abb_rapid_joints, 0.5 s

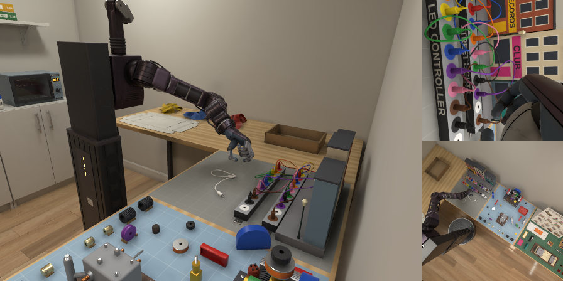R joints 62 29 106 114 -28 -64 -105, 59 -644 128, -53 -32 -79, 51 -86 1, 9, tips 15 24 91, 15 54 91, 6 37 62, -8 34 56, -18 33 50. Torso joints 664. Base. Camera -612 -1045 490, 74 58 -35, 63 -78 3
MoveAbsJ [62.3,29.4,105.7,114.3,-28.2,-64.1,-105.3], vmax, fine, tool0;
g_MoveTo 8.5;
Set_thumb [14.9,24.3,91.0];
Set_index [14.7,54.2,91.4];
Set_middle [5.6,36.8,62.1];
Set_ring [-8.0,34.2,55.5];
Set_little [-17.6,32.7,50.1];
Set_torso [663.5];
Set_base [0.0,0.0,0.0];

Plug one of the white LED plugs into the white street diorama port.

MoveAbsJ [32.3,20.4,105.5,110.9,-26.7,-67.5,-88.1], vmax, fine, tool0;
g_MoveTo 8.6;
Set_thumb [14.9,24.4,91.0];
Set_index [14.7,53.9,91.3];
Set_middle [5.6,36.3,61.7];
Set_little [-17.8,33.2,49.6];
Set_base [0.0,-0.1,0.0];
